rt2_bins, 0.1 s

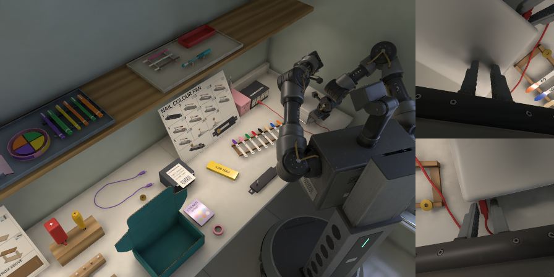R 493 -101 793, 38 2 -93, 42 -90 15, 21. L 600 -67 852, -4 -14 -99, -71 70 -7, 21. Base. Camera -581 757 2030, 65 -17 -74, -25 -97 0

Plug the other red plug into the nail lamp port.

0 127 128 130 128 128 128 196 128 128 130 128 127 128 209 128 128 128
